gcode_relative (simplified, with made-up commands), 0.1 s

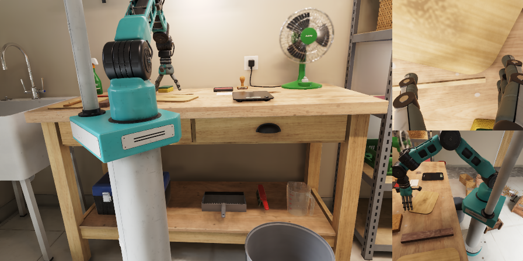R 408 421 924, -1 1 -100, -72 69 1, 106, tips 0 -63 122, 19 62 123, 0 62 124, -19 62 124. Camera -310 -737 1077, 59 76 -28, 78 -62 -5

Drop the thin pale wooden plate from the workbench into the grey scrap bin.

G91 G1 X-1.4 Y5.2 Z-7.6 A0.0 B0.0 C1.3 S105.9
